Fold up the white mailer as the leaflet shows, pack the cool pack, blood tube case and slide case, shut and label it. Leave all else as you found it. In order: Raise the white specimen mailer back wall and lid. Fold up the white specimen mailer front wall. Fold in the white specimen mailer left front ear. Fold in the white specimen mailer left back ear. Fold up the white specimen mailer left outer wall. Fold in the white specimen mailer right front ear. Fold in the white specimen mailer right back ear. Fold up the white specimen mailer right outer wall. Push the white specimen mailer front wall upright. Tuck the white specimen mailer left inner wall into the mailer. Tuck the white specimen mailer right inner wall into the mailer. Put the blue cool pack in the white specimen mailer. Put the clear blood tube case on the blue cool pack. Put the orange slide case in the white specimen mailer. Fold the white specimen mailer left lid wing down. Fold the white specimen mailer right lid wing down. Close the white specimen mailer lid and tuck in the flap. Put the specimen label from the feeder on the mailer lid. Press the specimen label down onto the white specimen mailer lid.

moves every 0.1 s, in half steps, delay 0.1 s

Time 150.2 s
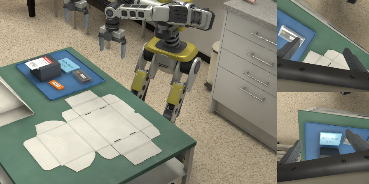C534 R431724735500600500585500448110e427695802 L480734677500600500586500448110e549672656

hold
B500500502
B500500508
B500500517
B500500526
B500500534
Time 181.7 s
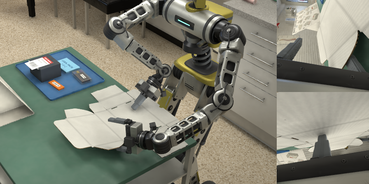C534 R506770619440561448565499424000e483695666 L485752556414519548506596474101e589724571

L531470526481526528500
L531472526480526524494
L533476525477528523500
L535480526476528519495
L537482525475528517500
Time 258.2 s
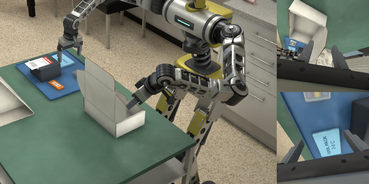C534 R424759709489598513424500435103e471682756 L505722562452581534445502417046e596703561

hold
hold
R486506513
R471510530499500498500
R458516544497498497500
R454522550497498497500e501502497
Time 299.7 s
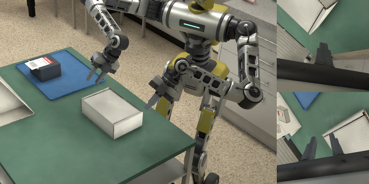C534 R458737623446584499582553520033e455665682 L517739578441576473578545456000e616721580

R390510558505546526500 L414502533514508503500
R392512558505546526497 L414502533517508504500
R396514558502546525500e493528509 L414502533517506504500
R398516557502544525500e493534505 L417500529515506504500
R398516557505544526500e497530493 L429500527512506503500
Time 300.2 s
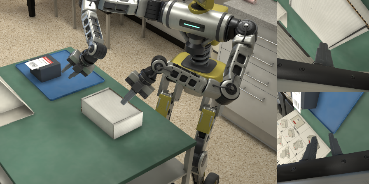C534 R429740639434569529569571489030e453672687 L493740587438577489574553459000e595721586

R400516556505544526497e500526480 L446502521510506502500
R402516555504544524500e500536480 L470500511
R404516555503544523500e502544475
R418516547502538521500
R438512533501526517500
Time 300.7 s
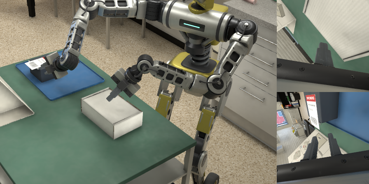C534 R401744655439552559542585468027e452682683 L481740592436577496572557460000e585718590

R468506516501514508500
R491502504
hold
hold
R494510507508498509500
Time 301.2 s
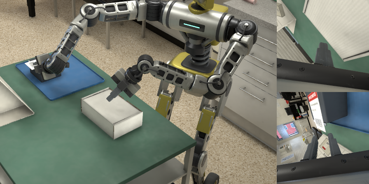C534 R393745659444547568531588464027e454686679 L481740591436577496571557460000e585718590

R487520514519500518500
R482528523527500523500e514556468
R481530526530500524500e520570472
R480524528521500519500e516558487
R480514528511498510500
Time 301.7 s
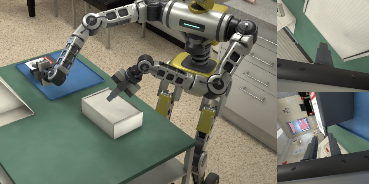C534 R389751664438525575516597481027e457697673 L481740591436577496571557460000e585718590

R480506524504498505500
R486502517503500501473
R493500509
hold
hold
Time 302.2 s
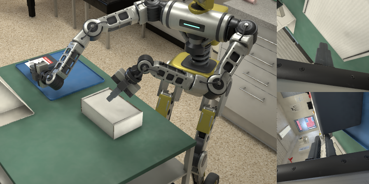C534 R385752670437517576511599487001e457702674 L481740591436577496571557460000e585718590

hold
hold
R500502500
R497490497
R494474496
R491454493
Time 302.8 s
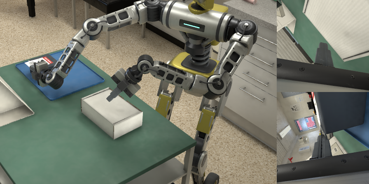C534 R385751669437517576511599487000e457701674 L481740592436577496571557460000e585718590

R492448492
R492452492
R493462494
R497480497
hold
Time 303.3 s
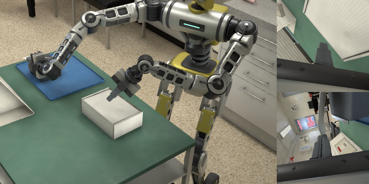C534 R383739668437517575511598487000e455694676 L481740591436577496571557460000e585718590

hold
hold
hold
R500496491496486500500
R505492481490470498500
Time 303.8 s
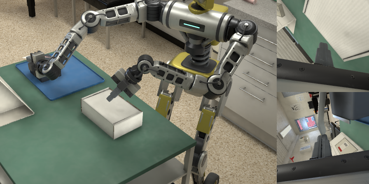C534 R383739667436517575511598487000e455694677 L481740591436577496571557460000e585718590

R511488471487458495500
R516486462484450494500
R521484458483444492500e489476594
R528484455485444491500e495492600
R537484454487444490500
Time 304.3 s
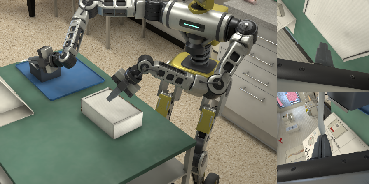C534 R387735658412530537524595481000e451684697 L481740591436577496571557460000e585718590

R540484452489444490500
R546484450491442489500
R552484449492442491500
R559486450492442491500
R565490450492442491500
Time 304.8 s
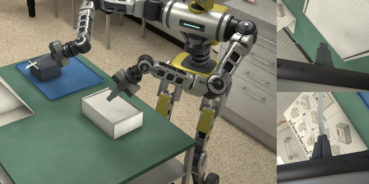C534 R400731645409539484541591490000e453684719 L481740592436577496571557460000e585718590

R570490450492442492500
R573490451493442494500
R578492453493442494500
R581496456493442494500
R585498459491442495500
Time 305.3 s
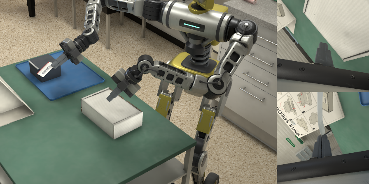C534 R420728632434542438547588509000e460687735 L481740591436577496571557460000e585718590

R586498463491442493500
R587500464489442494500
R582500469489444494500
R565502478491456495500
R545504487491468495500
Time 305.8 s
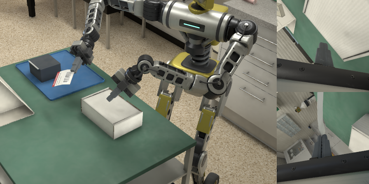C534 R443727622477536410542587524000e463687741 L481740591436577496571557460000e585718590

R536504489494474496500
R535502489494476496500
R543504488493472494500
R555504487491462493500
R566508487490452491500
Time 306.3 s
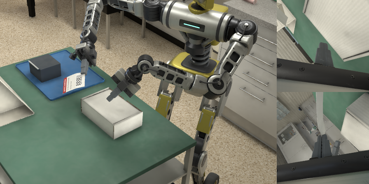C534 R455727619504530405539587529000e462685739 L481740592436577496571557460000e585718590

R570508490488448488500
R570508491487446486500
R567508495487444484500
R562510497488446483500
R550508500492456486500
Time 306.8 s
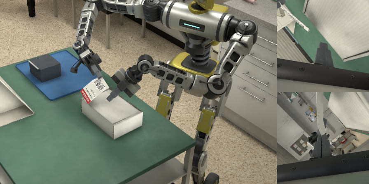C534 R473730616552516416533587537000e456688728 L481740592436577496571557460000e585718590

R538506501495466489500
R518504501498482494500
R504502500499494498500
hold
hold
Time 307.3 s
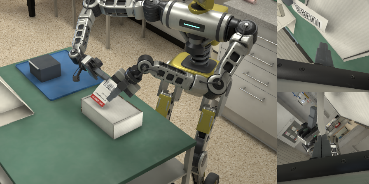C534 R479731617569509429530586540000e454692719 L481740592436577496571557460000e585718590

hold
hold
hold
R499498498
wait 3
R502506499497502497500 L494504502
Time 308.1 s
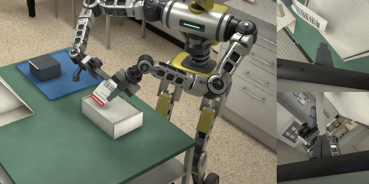C534 R479731616569509428530586540000e454692718 L481740591436577496571557460000e585718590

R503510497492506492500 L488506507
R504516494489510490500 L481508512
R504518494489510490500 L478510514
R507520497494506492500 L476512515
R509520500499502494500 L477512517
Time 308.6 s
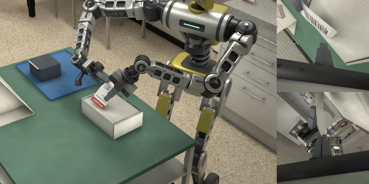C534 R480734615565499424538586532000e454695717 L477741594436577496571557460000e582718592

R509520505507500495500 L479512516
R508518508509498496500 L478512514
R508520508509496496500 L480512513
R507522506509496496500 L483514512
R506524504510496498500 L490518507
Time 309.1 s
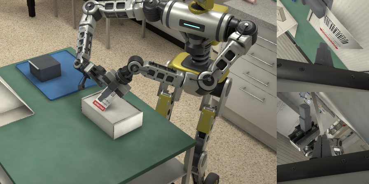C534 R482739616565500424542583536000e454697716 L471745598436577496571557460000e576718597

R503522503510496498500 L494518502e499500503
R503518503508496499500e501508497 L498520501
R503514503506498498500 L500520500
L500524500
R500502500500500500512 L500526500
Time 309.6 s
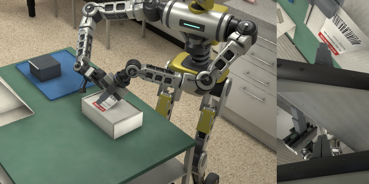C534 R483745617568504427543579544000e454699715 L469750599436577496571557460000e576719598

L500520500
R500500500 L500516500
hold
R496500502
R484500513
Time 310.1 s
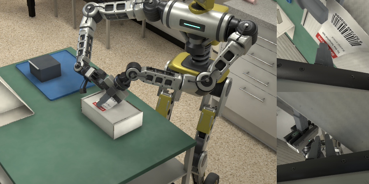C534 R484745617568504427543579544012e454699715 L469752599435576496571558460000e576721599

R469498529 L502512499
R451496539506500504500 L503500501
R439494541510500509500 L507486506
R426490541515500515500 L531484526
R417486540520500520500 L549490542
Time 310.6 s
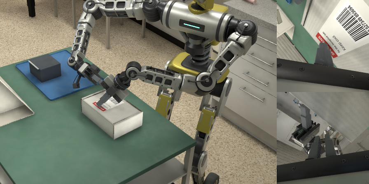C534 R474744625567509427541578547012e454695720 L470751599436577496571557460000e576720598

R410484539522498521500 L540512533
R410486539524500520500 L517524514
R410488539525500522500 L504522505
R412486538522500521500 L501510502
R425490533519500518500 L502498504
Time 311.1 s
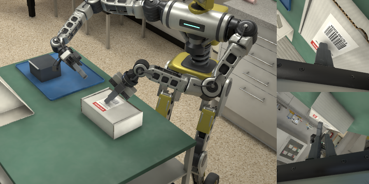C534 R450740636563537432526573563012e456690725 L477753606436576496571558460000e583726597

R443492525514500513500 L508484508e500490491
R469496514508500508500 L526480526e514498487
R490498502 L545490537
L537512530
L517526514
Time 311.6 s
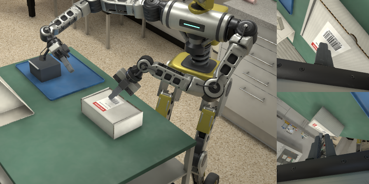C534 R437738642558550436518568571012e455689724 L483750611436577496571557460000e586726595

L502522506
hold
L500494500
L502476499502500499510
L511454491500500500508
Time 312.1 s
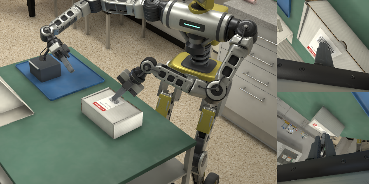C534 R437738642558550436518568571012e455689724 L485753612436577496571557460000e588729596

L529444481500500500519
L547450467
L561458459500500500532
L567462454e558486462
L565464454500500500512e558482464
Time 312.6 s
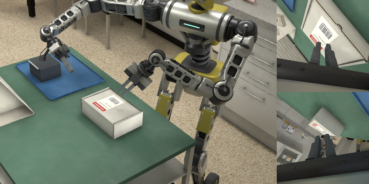C534 R437738642559550436518568571012e455689724 L495740606436577496571558460028e594725589

L555470461
L542476471
L524488485
hold
hold
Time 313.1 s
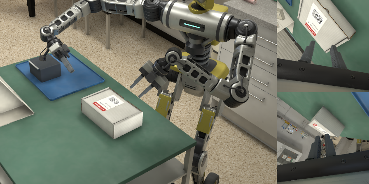C534 R437738642558550436518568571012e455689724 L508733597436577496571558460040e606722583

hold
hold
hold
hold
hold
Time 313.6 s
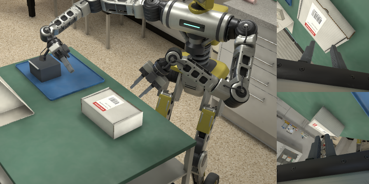C534 R437738642558550436518568571012e455689724 L508733597436577496571558460040e606722583

hold
hold
hold
hold
hold
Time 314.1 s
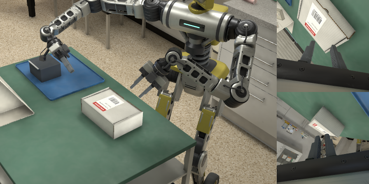C534 R437738642558550436518568571012e455689724 L508733597436577496571558460040e606722583

done
